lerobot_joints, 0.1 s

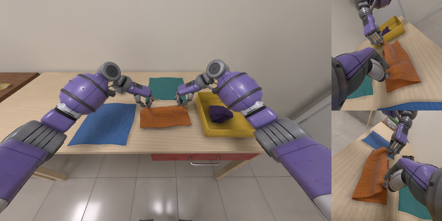R joints 80 26 -40 74 79 -81 -51, 577 -86 887, 0 5 -100, 17 99 5, 0, tips 15 44 122, 22 56 125, 4 53 124, -13 52 121. L joints 80 31 -43 80 82 -78 -47, 565 102 886, 0 -4 -100, -21 98 -4, 0, tips 16 -43 122, 21 -57 125, 4 -55 124, -12 -53 122. Torso joints 412. Base. Head 0 48. Camera 172 0 1290, 67 0 -74, 0 -100 0
{"right_j1.pos": 80.4, "right_j2.pos": 25.7, "right_j3.pos": -40.0, "right_j4.pos": 74.3, "right_j5.pos": 79.0, "right_j6.pos": -81.2, "right_j7.pos": -51.0, "right_grip.pos": 0, "right_thumb_x.pos": 14.9, "right_thumb_y.pos": 44.4, "right_thumb_z.pos": 122.0, "right_index_x.pos": 21.5, "right_index_y.pos": 56.4, "right_index_z.pos": 125.1, "right_middle_x.pos": 4.0, "right_middle_y.pos": 53.5, "right_middle_z.pos": 123.7, "right_ring_x.pos": -12.6, "right_ring_y.pos": 51.9, "right_ring_z.pos": 121.5, "left_j1.pos": 79.7, "left_j2.pos": 31.3, "left_j3.pos": -43.4, "left_j4.pos": 79.9, "left_j5.pos": 81.9, "left_j6.pos": -77.7, "left_j7.pos": -46.7, "left_grip.pos": 0, "left_thumb_x.pos": 15.9, "left_thumb_y.pos": -42.8, "left_thumb_z.pos": 122.3, "left_index_x.pos": 21.0, "left_index_y.pos": -56.7, "left_index_z.pos": 125.0, "left_middle_x.pos": 4.4, "left_middle_y.pos": -55.3, "left_middle_z.pos": 123.7, "left_ring_x.pos": -12.3, "left_ring_y.pos": -52.8, "left_ring_z.pos": 121.6, "t1.pos": 411.6, "forward.pos": 0.0, "left.pos": 0.0, "turn_left.pos": 0.0, "pan.pos": 0.1, "tilt.pos": 48.0}

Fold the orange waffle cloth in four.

{"right_j1.pos": 81.3, "right_j2.pos": 23.9, "right_j3.pos": -40.4, "right_j4.pos": 69.2, "right_j5.pos": 78.6, "right_j6.pos": -80.2, "right_j7.pos": -54.3, "right_grip.pos": 0, "right_thumb_x.pos": 16.6, "right_thumb_y.pos": 51.0, "right_thumb_z.pos": 119.8, "right_index_x.pos": 20.7, "right_index_y.pos": 48.7, "right_index_z.pos": 122.2, "right_middle_x.pos": 4.0, "right_middle_y.pos": 53.4, "right_middle_z.pos": 123.5, "right_ring_x.pos": -12.6, "right_ring_y.pos": 51.9, "right_ring_z.pos": 121.5, "left_j1.pos": 80.4, "left_j2.pos": 29.4, "left_j3.pos": -43.8, "left_j4.pos": 74.8, "left_j5.pos": 81.6, "left_j6.pos": -76.9, "left_j7.pos": -50.1, "left_grip.pos": 0, "left_thumb_x.pos": 16.6, "left_thumb_y.pos": -50.6, "left_thumb_z.pos": 119.3, "left_index_x.pos": 20.1, "left_index_y.pos": -49.6, "left_index_z.pos": 122.6, "left_middle_x.pos": 4.4, "left_middle_y.pos": -56.0, "left_middle_z.pos": 123.7, "left_ring_x.pos": -12.3, "left_ring_y.pos": -52.8, "left_ring_z.pos": 121.6, "t1.pos": 411.6, "forward.pos": 0.0, "left.pos": 0.0, "turn_left.pos": 0.0, "pan.pos": 0.1, "tilt.pos": 48.0}
